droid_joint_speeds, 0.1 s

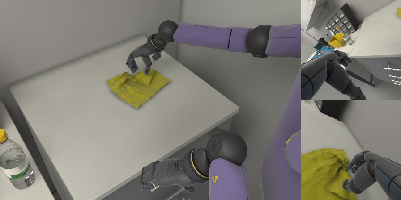R joints 32 50 -19 61 47 -51 10, 537 -580 54, -1 1 -100, 95 -32 -1, 30, tips 17 17 105, 26 63 106, 7 63 106. L joints 49 -1 -74 99 10 -103 76, 407 -76 124, 0 -1 -100, -100 0 0, 83, tips 17 11 104, 26 -92 107, 7 -92 107. Torso joints 473. Camera 414 266 725, 7 -71 -70, -99 -11 1

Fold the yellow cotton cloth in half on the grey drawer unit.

[-0.04, -0.10, 0.02, 0.22, -0.69, -0.29, 1.05, 0.63, 0.000, 0.000, 0.000, 0.000, 0.000, 0.000, 0.000, 0.000, 0.000, 0.00, 0.00, 0.00, 0.00, 0.00, 0.00, 0.00, 0.00, 0.000, 0.000, 0.000, 0.000, 0.000, 0.000, 0.000, 0.000, 0.000, 0.000]
